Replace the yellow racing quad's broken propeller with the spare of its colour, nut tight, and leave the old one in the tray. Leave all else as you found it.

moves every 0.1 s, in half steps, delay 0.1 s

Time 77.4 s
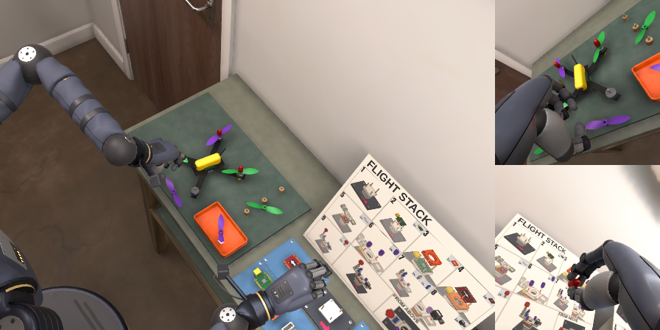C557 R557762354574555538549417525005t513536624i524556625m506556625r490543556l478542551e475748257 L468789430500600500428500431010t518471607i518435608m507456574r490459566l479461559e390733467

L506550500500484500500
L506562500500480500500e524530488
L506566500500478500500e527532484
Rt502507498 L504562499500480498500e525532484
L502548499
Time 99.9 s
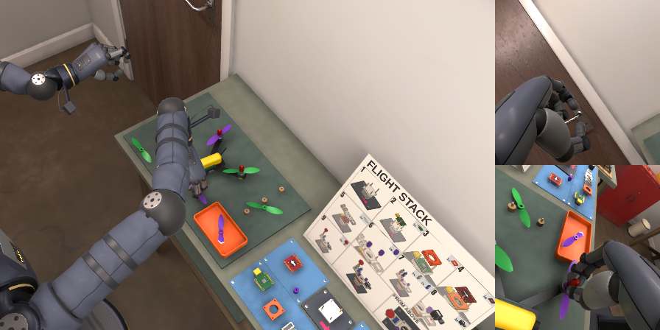C557 R486798427500600500542501409005t515536625i524557625m506556626r490543556l478542551e474733373 L436762496568558545451581468010t518471606i518435608m506456574r490460566l479461560e311744477

Rt500502500i500499500m500499500
R500498500500492500500t500499500i500501500m499501500r500499500
R500498500500464500500t500498500i500502500m500502500e505476489
R498500500500434500500t500497499i500504499m500503499
R499500498500412500500t500495500i500505500m500505500l500499500
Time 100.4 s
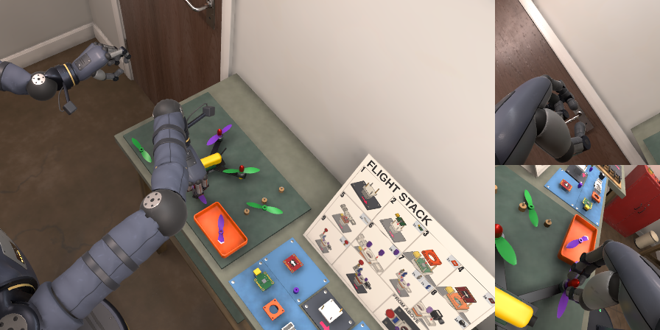C557 R486798427500600500558500418009t515535625i524559625m506558626r490542556l478542551e475731371 L436762496568558545451581468010t518471606i518435608m506456574r490460566l478461560e311744477

R500500498500400500500t500496500m500505499r500499504l501498503
R500498498500396500500t500498500i500501500m500503500l501498505e534462439
R499498498500398500500r500499507l500499504
R499498498500398500500l500500502
R498500500500396500500r500500504l500500502e542490418
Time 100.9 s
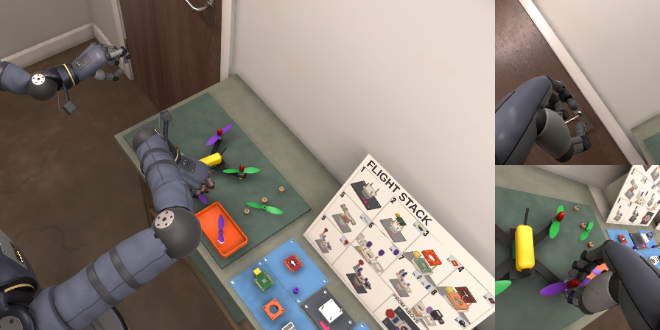C557 R486798427500600500600500497017t515531624i524562625m506563626r490541562l478540556e483722357 L436762496568558545451581468010t518471606i518435608m506456574r490460566l479461560e311744477

R500500500502396500500r500500502
R500500498502398500500r500500502e537506412
R501502496500398502500l500500502
R502500499500402502500e522510429
R504500501502416500500e512504452
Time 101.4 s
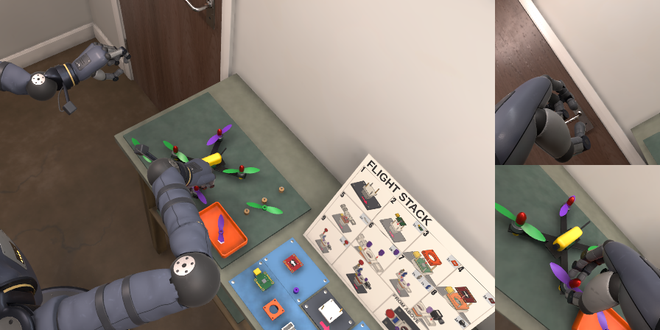C557 R485798426500600499559501580017t515531624i524562625m506563626r490540566l478540558e493723335 L436762496568558545451581468010t518471606i518435608m506456574r490460566l478461560e311744477

R504500501502428500500l501500501
R502500500501434502500
R504500501501436502500l501499501
R504500499502436500500e517560484
R502500499500436500500
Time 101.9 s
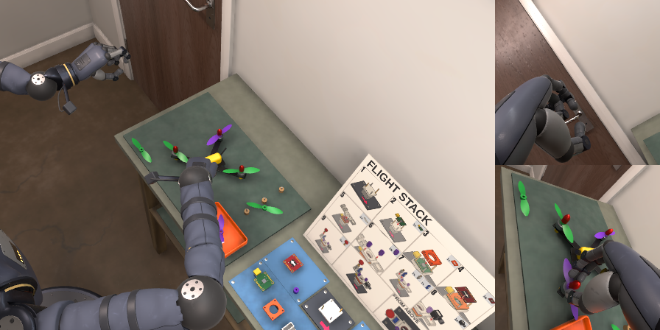C557 R486798426500600500498500600017t515531624i524562625m506563626r490540566l479539560e496727326 L436762496568558545451581468010t518471606i518435608m506456574r490460566l478461560e311744477

R502502499500430500500
R502500500500422500500
R500502500500414500500
R500500502500406500500e487540567
R501502502500400500500
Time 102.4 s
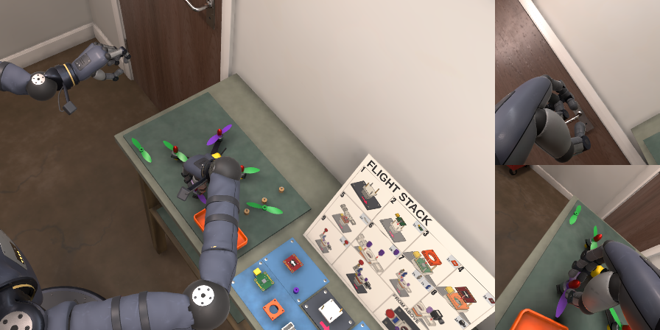C557 R486798426500600500433500574017t515531624i524562625m506563626r490540566l479539560e497744331 L436761496568558545451581468010t518471606i518435608m506456574r490460566l478461560e311744477

R501500502500396498500e465512603
R500502502500396498500
R500500502500406498500
R498500500498424500500
R500498498499456498500
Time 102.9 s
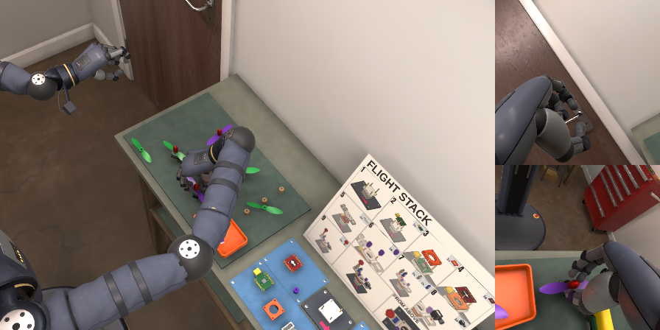C557 R486798427499600501400499494017t515531624i524562625m506563626r490540566l479539560e489748355 L436762496568558545451581468010t518471606i518435608m506456574r490460566l478461560e312744477

R502500499499484498500
hold
R500500500499500498500
R500500500t500505500i499496500m500494500
R502500500
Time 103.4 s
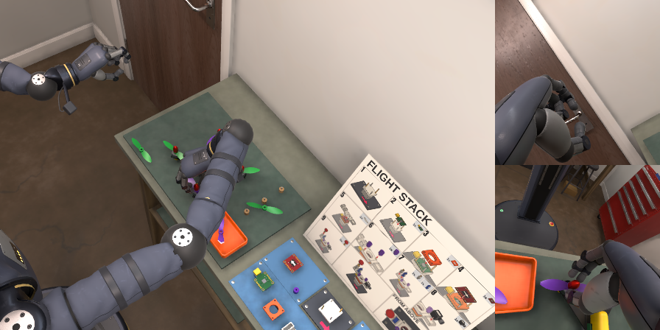C557 R486798426500600500402500481017t515531624i524562625m506563626r490540566l479539560e485748362 L436762496568558545451581468010t518471606i518435608m506456574r490460566l479461560e312744477

R504500499t500505500i500496500
Rt500499500i500496501m500494500
Ri500496500m500499499
Ri500494500m500499499
Rt500505499i500498499m500497498
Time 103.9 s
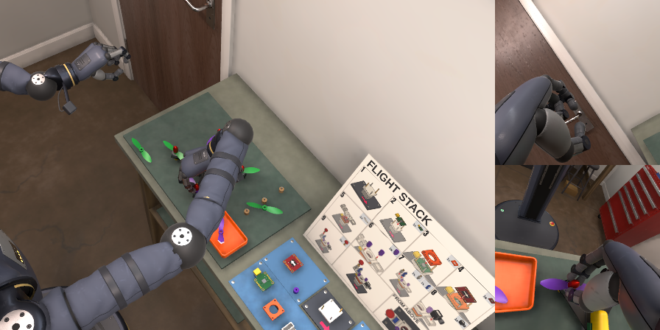C557 R486798426500600500402500481009t515533625i524556626m506557626r490540566l479539560e485748362 L436761496568558545451581468010t518471606i518435608m506456574r490460566l478461560e311744477

R502500500t500510498i499496498m500494498r500500498l500500498
R502500500500508500500t500507498i499498498m500495498r500500497
R500500500500536500500i499497498l501500497e524494465 Le500502500
R500500500500566500500t500506498i499496498m500495498r500500497
R500498498500588500500t500507498i499495499r500500497l501501497
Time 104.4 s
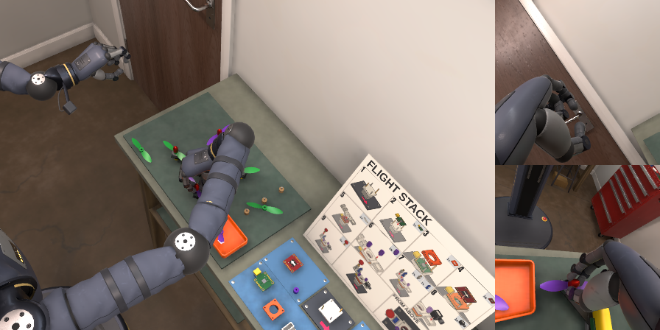C557 R487798427500600500400500499006t515535624i524556625m506556625r490540563l479539557e487748359 L436762496568558545451581468010t518471606i518435608m506456574r490460566l479461560e311744477

R500498498500600500500t501508498m499495498e547494397
R500498498500604500500t502509498i498495499m499494498r500500497l500500498
R499500498502604500500t502510497i498494498m499493497l500500498e528470406
R498500500502598500500r500501497l500500498
R498498500502592500500t503511497l500501498e506442444
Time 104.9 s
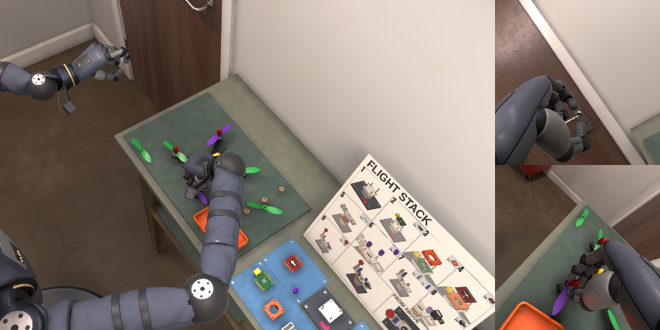C557 R487798426500600499438501579004t514536624i524555625m506555625r490540559l479540554e497744334 L436762496568558545451581468010t518471606i518435608m506456574r490460566l479461560e311744477

R498498500502582500500i499495498r500501498l500501498
R496498499502572500500
R496500499500566500500m500495498r500501499l500501499e485432500
R498500500500564498500e485444509
R498500500500564498500e494482509
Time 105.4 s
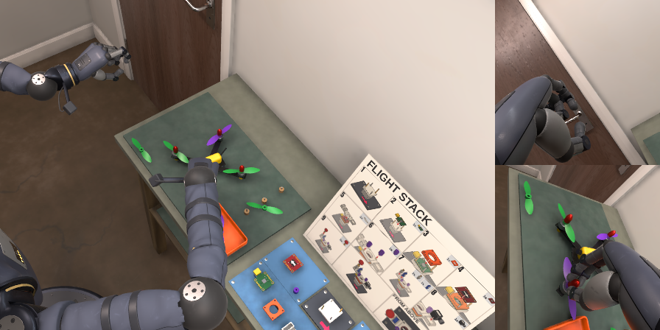C557 R486798426499600499504501600004t515536624i524555625m506555625r490542557l478541551e496729326 L436762496568558545451581468010t518471606i518435608m506456574r490460566l479461560e311744477

R498500501500566500500m500494497r499501499e498506514
R500500502500572500500
R500500502498584500500
R498500501499596498500
R500500502499602498500e473490582
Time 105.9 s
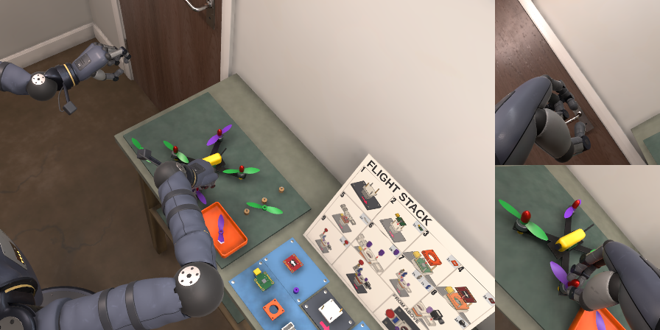C557 R486798426498600500566501575004t515536624i524555625m506555625r490543556l478541551e494726332 L436761495568558545451581468010t518471606i518435608m506456574r490460566l478461560e311744477

R500500502500604500500
R500500502500606500500e460498591
R500500502498606500500
R500500502496606499500
R500500502498606500500e457524578
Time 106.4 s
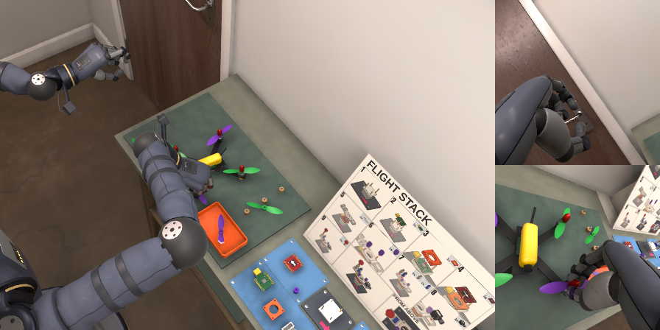C557 R486798426499600501599501488004t515536624i524555625m506555625r490543556l478541551e486725353 L436762496568558545451581468010t518471606i518435608m506456574r490460566l479461560e311744477

R500500502498606500500
R500500502498602500500
R498500500498592501500e460520550
R498500500500574502500
R498498500500540500500
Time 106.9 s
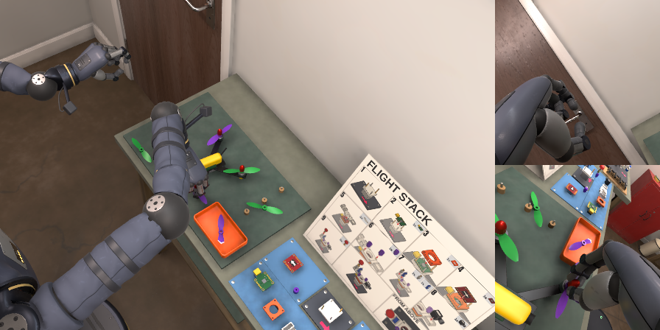C557 R486798427500600501552500415004t515536624i524555625m506555625r490543556l478541551e476732370 L436762496568559545451581468010t518471606i518435608m506456574r490460566l479461560e311744477

R500500500t502510496i499496498
Rt502507498i499497499m500496498
R500500500500500500500
R500498500t501505499i499498500m500497499
Rt500501500i500499500m500499500
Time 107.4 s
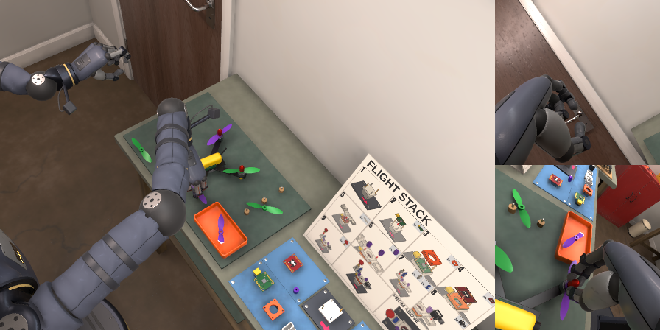C557 R486798427501600500542500409005t515536624i524556625m506555625r490543556l478541551e474734373 L436761496568558545451581468010t518471606i518435608m506456574r490460566l479461560e311744477

R500498500500490500500t500499500i500501500m500501500
R500498500500462500500t500498500i500502500m500502500e508476486
R500498500500432500500t500497499i500503499m500503499
R500500500500410500500t500496499i500504499m500504499
R500500500500400502500t500497500e532464446
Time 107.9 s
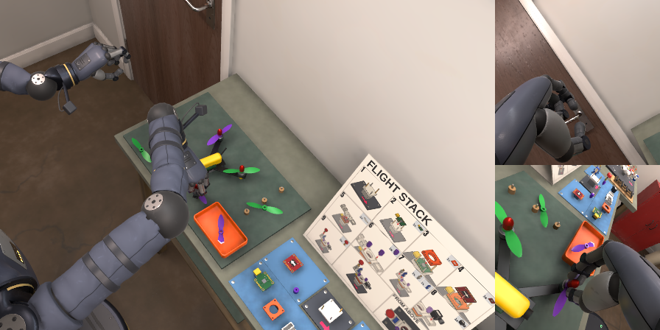C557 R486798427500600501571500430011t515533624i524559625m506558625r490543556l478541551e476729369 L436762496568558545451581468010t518471606i518435608m506456574r490460566l479461560e311744477

R500500498500396502500t500499500m500503500
R499500498500396500500i500502500m500503500r500500503l500499502e536468431
R499500498500398500500r500499504l501498505
R499498498502398500500m500501500r500498507l500499504
R500500498502396500500r500499504e542500410
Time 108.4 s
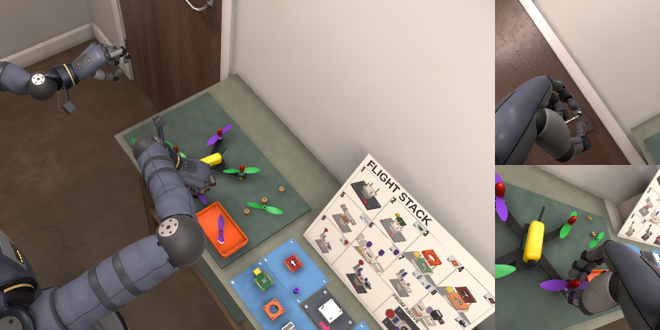C557 R486798427500600500598500518017t515531624i524562625m506563625r490542559l478540554e485721353 L436761496568558545451581468010t518471606i518435608m506456574r490460566l479461560e311744477

R502500499500396500500r500501503l500500502
R502500499500398500500r500500502e528510423
R500500498501404502500r500500502
R502500500501418502500l501500502e512504452
R504500501501430502500r500500502
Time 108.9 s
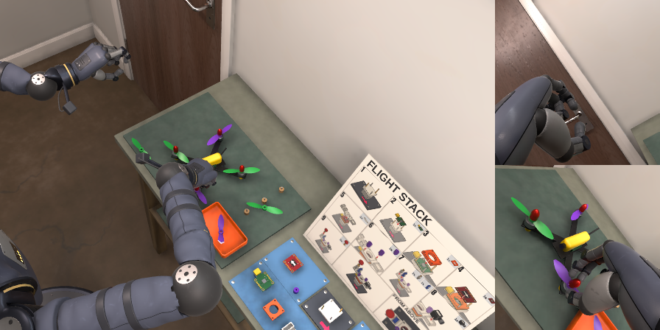C557 R486798426500600499544501590017t515531624i524563625m506563625r490541564l478540557e493723331 L436762496568558545451581468010t518471606i518435608m506456574r490460566l478461560e311744477

R504498501502434500500
R502500500502436500500r500499501l500500501
R502502499500436500500e518566488
R502502499500434500500
R502502499500428500500
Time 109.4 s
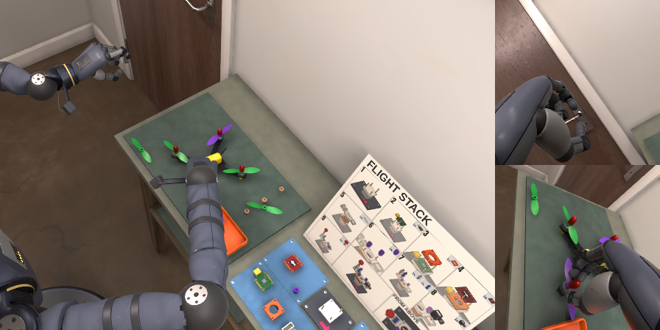C557 R486798426500600499485501599017t515531624i524563625m506563625r490540566l478540559e497731325 L436762496568558545451581468010t518471606i518435608m506456574r490460566l479461560e311744477

R502500500500422500500
R502500500500414500500
R500500502500406500500e486536571
R500500502500398500500
R500500502500394498500e463514602
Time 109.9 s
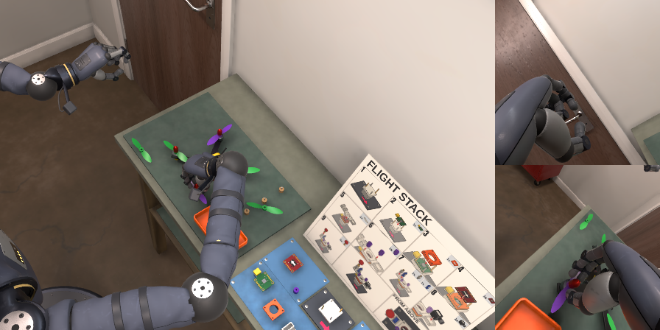C557 R486798426500600500420500560017t515531624i524563625m506563625r490540566l478540559e497746335 L436761496568558545451581468010t518471606i518435608m506456574r490460566l479461560e311744477

R500502502500398498500
R500500502498408500500
R500500500498426500500e452494583
R502500499499460498500
hold
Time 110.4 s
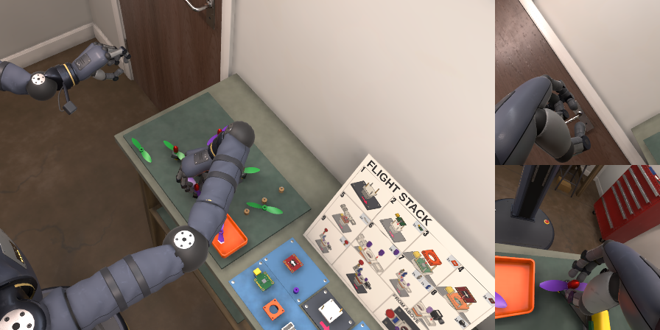C557 R486798427499600500401499484017t515531624i524563625m506563625r490540566l478540559e486748360 L436762496568558545451581468010t518471606i518435608m506456574r490460566l479461560e311744477

R500500498499498498500
hold
Rt500503501i500497501m500496501
R502500500
Rt500504500i500496500m500495500
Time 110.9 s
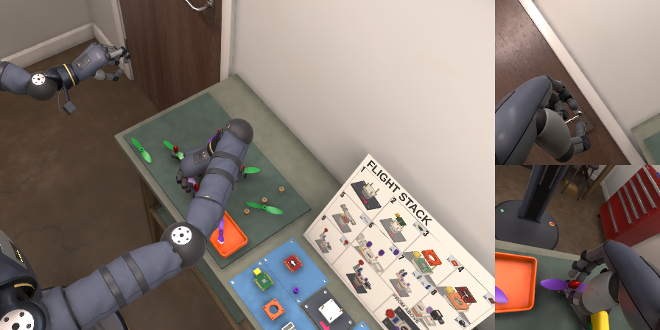C557 R486798427500600500402500482014t515532624i524562626m506561626r490540566l478540559e485748362 L436762496568558545451581468010t518471606i518435608m506456574r490460566l479461560e312744477

Rt500506500i500494500m500494500
Rt500506500i500494500m500494500
Rt500500499i499494500m500499500
Rt500503499i499498499m500497498
Rt501508497i499497498m500495497r500500499
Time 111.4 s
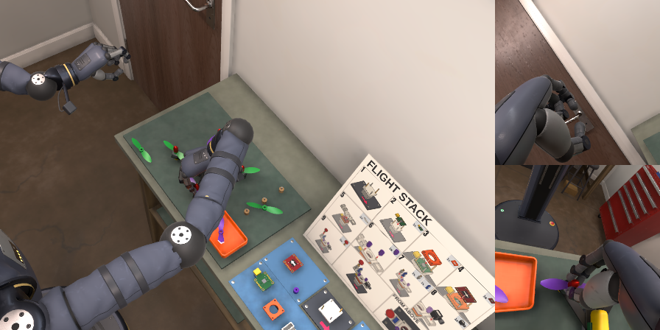C557 R486798427500600500402500482007t515535625i524555626m506557627r490540566l478540559e484747362 L436762496568558545451581468010t518471606i518435608m506456574r490460566l479461560e312744477

R500502500500510500500t501512497i499496498m500494497r500500497l501500497
R500502500500538498500
R500500498500568500500m499494498r500500497e546500427
R500500498500590500500r500500497l500500498
R500500498500600500500t501511496i499495498l500500498e545492396
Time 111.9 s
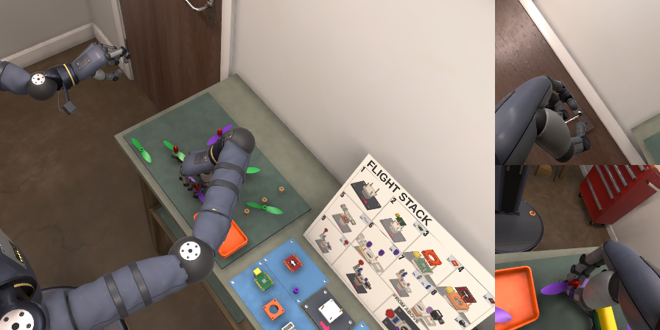C557 R487798426501600499401501517005t515536625i524556626m506557626r490540563l479540556e489748354 L436762496568558545451581468010t518471606i518435608m506456574r490460566l479461560e312744477

R499500498502604500500t501512496i498494498m500493497r500500497l500501498
R499500498502604500500t501513496r500501497l501501498e527472402
R498500500502598500500m500492497l501501498
R498500500502590500500r500501497l500501498e505442450
R498500500502580500500l500500498
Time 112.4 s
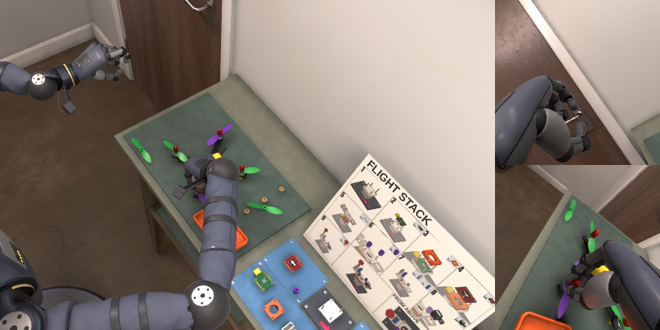C557 R486798426500600499454501589005t515536625i524555626m507557626r490541559l479541553e498742330 L436761496568558545451581468010t518471606i518435608m506456574r490460566l479461560e311744477

R500500500502570500500e489428485
R500500500500566500500i499494498r500501499l500501499
R498500500500566500500e487452509
R498500500500566500500t501512496i499495498m499493496r500502499e496490507
R498500500500566500500t501513496i499494498e500510515
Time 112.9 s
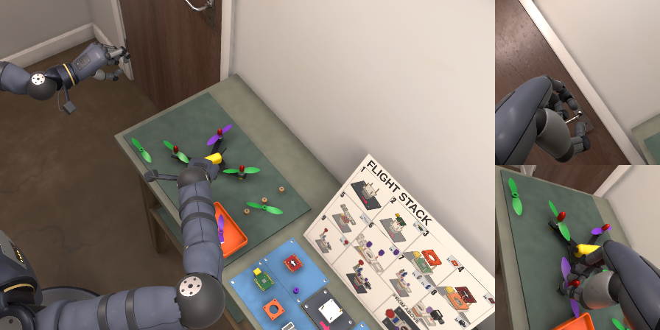C557 R486798426499600500517500599004t515537625i524555626m507557626r490542556l478542551e495726326 L436761496568558545451581468010t518471606i518435608m506456574r490460566l479461560e311744477

R500500500498572500500
R500500502498586500500
R500500502500598500500e478486569
R500500502500604500500
R500500502500604500500e465492588
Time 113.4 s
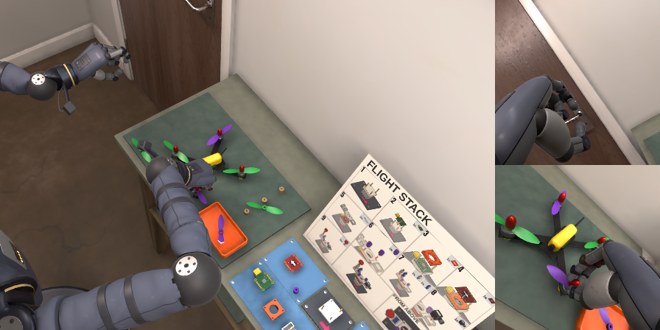C557 R486798426499600500581501559004t515537625i524555626m506556626r490543556l478542551e493725336 L436762496568558545451581468010t518471606i518435608m506456574r490460566l478461560e311744477

R500500502498606500500
R500500500498606500500
R500500500498606500500e457516580
R500500500500606500500
R500500500500604500500
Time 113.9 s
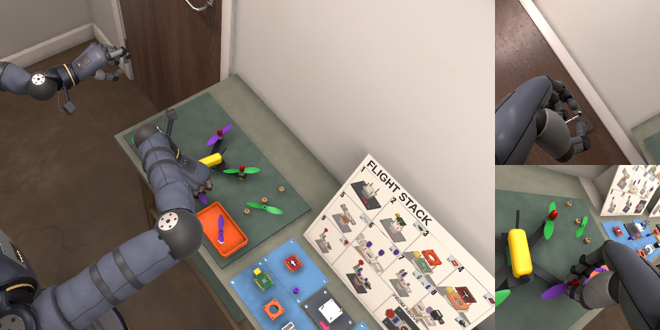C557 R486798427500600501594500467004t515537625i524555626m506556626r490543556l478542551e484726358 L436762496568558545451581468010t518471606i518435608m506456574r490460566l479461560e311744477

R500500500500600502500e465534557
R500502500500590502500e462518550
R500500500500570500500
R498500500500536500500
Rt501511496i498496498m500494497
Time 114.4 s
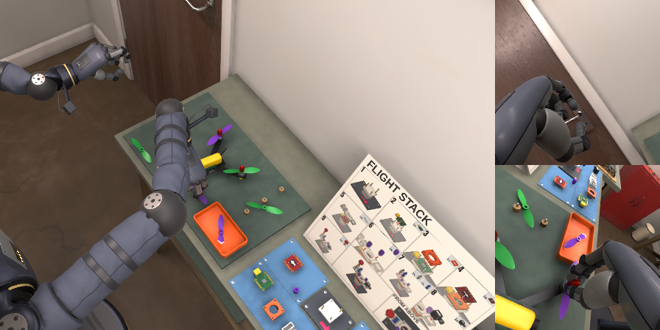C557 R486798427501600501543501410004t515537625i524555626m506557626r490543556l478542551e475733372 L436762496568558545451581468010t518471606i518435608m506456574r490460566l479461560e311744477

Rt501509497m500495498
R498500500500500500500
Rt501510497
hold
Rt501508498i499496499m499496499
R500498498t500503499i500499499m500498499
R500498498500496500500t500499500i500501500m500501500
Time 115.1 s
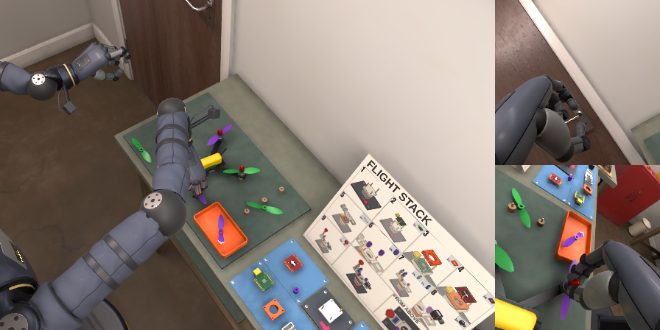C557 R486798427500600501542501409005t515536625i524556625m506557626r490543556l478542551e474734372 L436762496568558545451581468010t518471606i518435608m506456574r490460566l479461560e311744477

R500498500500470500500t500498500i500502500m501502500e504480491
R500498500500440500500t500497500i500503500m500504500
R500498498500416500500t500496500i500504500m500504500
R500500498500402500500i500505500m500505499r500499502l500500502e531464450
R500500500500398500500m500503499r500498506l501498505
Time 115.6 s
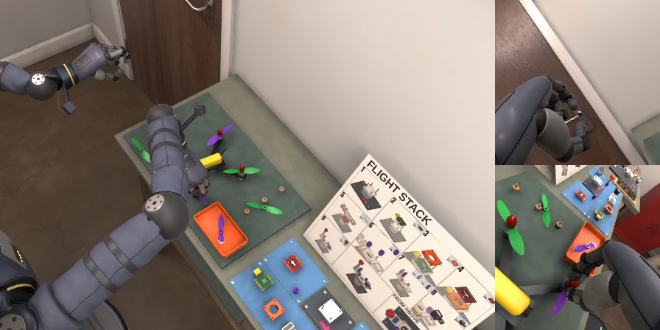C557 R486798427500600501573501432012t515533625i524559625m507561626r490543556l478542551e477729368 L436762496568558545451581468010t518471606i518435608m506456574r490460566l478461560e311744477

R500498500500396500500i500502500r500499504l501497505e536468433
R500498498500396500500m500499500r500499503l501498505
R499500498500396500500m500499500r500498503l500500503e539484419
R499502498502396500500r500498504l500500502
R500500498501398502500l500500502e537502412
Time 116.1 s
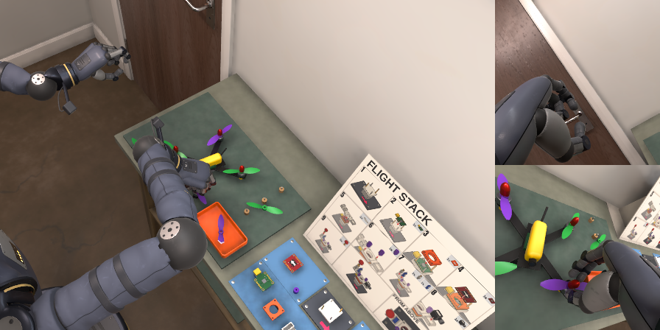C557 R486798427500600500599500513017t515531625i524563625m507563625r490541561l479539557e487721349 L436762496568558545451581468010t518471606i518435608m506456574r490460566l478461560e311744477

R502500499500400502500
R502500499500402500500r500501501e525512428
R502500499502412500500r500501501e516508446
R504500501501426502500
R504500501501434502500l500499500
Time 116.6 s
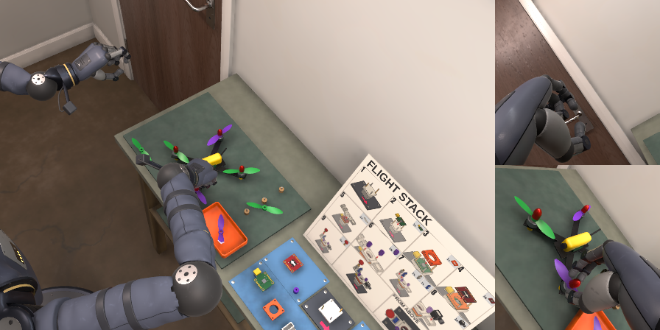C557 R486798426500600499542501591017t515531625i524563625m507563625r490540565l479540559e494723330 L436761496568558545451581468010t518471606i518435608m506456574r490460566l479461560e311744477

R504500501502436500500
R504500501502436500500e517558484
R502500499500434500500
R502502499500430500500
R502500500500422500500
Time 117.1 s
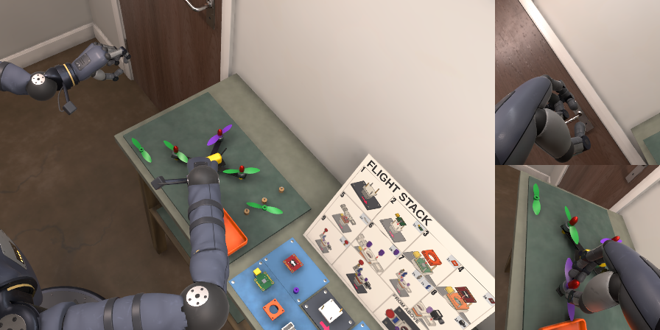C557 R486798426500600499483501599017t515531625i524563625m507563625r490540566l478539559e497734325 L436762496568558545451581468010t518471606i518435608m506456574r490460566l479461560e311744477

R500502500500414500500
R500500500500404500500
R502500500500398500500e477526589
R501500502500394500500
R500500502500396498500
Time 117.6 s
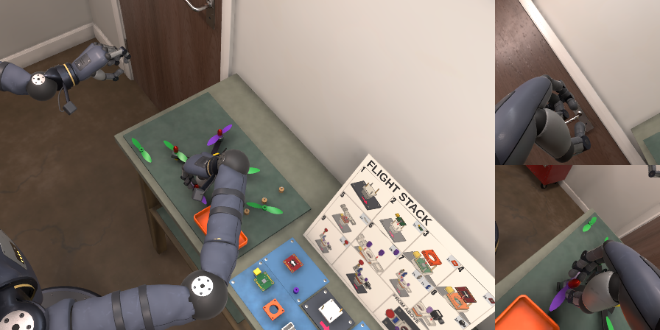C557 R487798426500600499416500555017t515531625i524563625m507563625r490540566l478539559e496747339 L436762496568558545451581468010t518471606i518435608m506456574r490460566l479461560e311744477

R498500501499406498500e449498602
R500500500499420498500
R502498500499452498500
hold
R502500499
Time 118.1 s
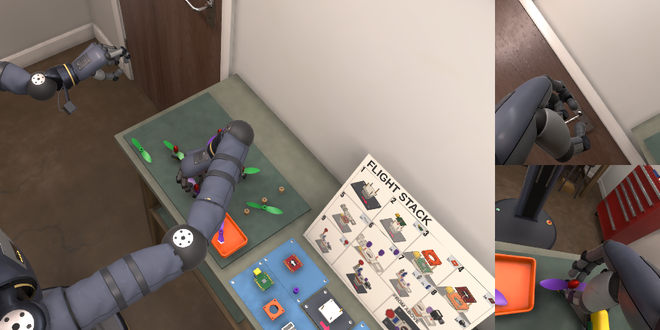C557 R486798427500600501401500483017t515531625i524563625m507563625r490540566l478539559e485748361 L436762496568558545451581468010t518471606i518435608m506456574r490460566l479461560e311744477

hold
hold
hold
Rt500506500i500495500m500495500
hold
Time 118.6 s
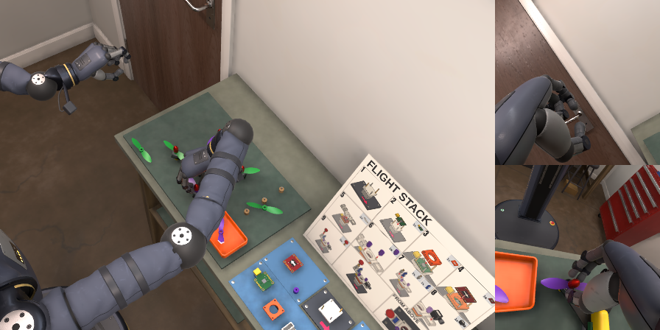C557 R487798427501600500402501482017t515531625i524563625m507563625r490540566l478539559e485748362 L436762496568558545451581468010t518471606i518435608m506456574r490460566l479461560e311744477

Rt500506500i500494500m500495500
Rt500506500i500494500m499500500
Rt500503499i500499499m500499499
Rt501507498i499498499m500497499
Rt501510496i498497498m500494498r500500497l501501498
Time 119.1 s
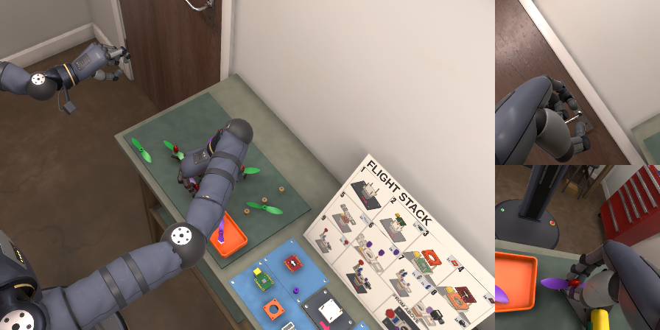C557 R487798426501600500402501482007t515536626i525557626m506559626r490540566l478539559e485748362 L436762496568558545451581468010t518471606i518435608m506456574r490460566l479461560e311744477

R498500500500504502500t501509497
R498500500500532500500t501509497i499495499l501501497
R498500500500562500500r500500497e542500434
R500500498500586500500l500500498
R500500498502600500500e548492395
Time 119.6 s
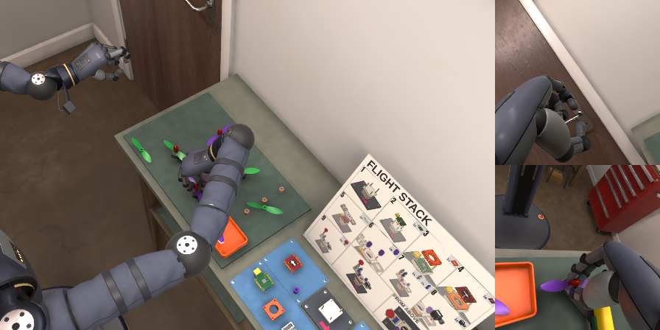C557 R486798426501600499400501505006t515537625i524557626m506558625r491540562l479540556e489748355 L436762496568558545451581468010t518471606i518435608m506456574r490460566l478461560e311744477

R500500498502604500500t500510497r500500497l500500498
R500500498502604500500t500511497i499495498m499494498l500501498e529478402
R500500500502598500500t501513496i499494498m499493497r499500497l500501498
R500500500502590500500r499501498l500501498e506442444
R500500502502582500500t501512496l500501498
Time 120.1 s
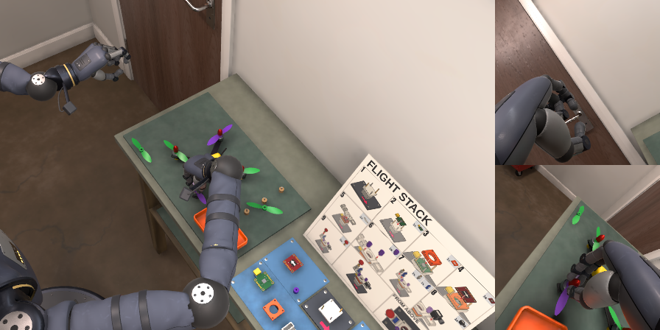C557 R486798426500600499444501583005t515537625i524557626m506558625r490540558l479541553e498743330 L436762495568558545451581468010t518471606i518435608m506456574r490460566l479461560e311744477

R500500502502572500500m500495498r500501499
R498500501500566500500
R500500502500564500500t503512496r500501499
R500500502500564502500e493476511
R500500502500566502500e501508511
